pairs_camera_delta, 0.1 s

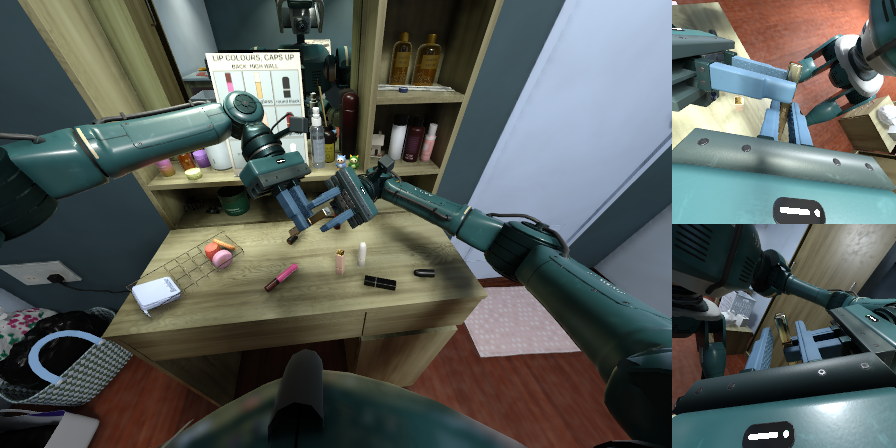R -24 -16 381, -58 39 -71, -52 -85 -4, 33. L -53 -5 395, 51 86 5, -56 38 -73, 13. Base. Head -7 41. Camera 1210, 0 -75 -66

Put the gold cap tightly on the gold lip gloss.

R: position x=+1 y=+0 z=+0 rotation rx=+0.5 ry=+1.4 rz=-0.1 | L: position x=+0 y=+0 z=+0 grip=-13 | base forward=+0 left=+0 turn_left=+0.0
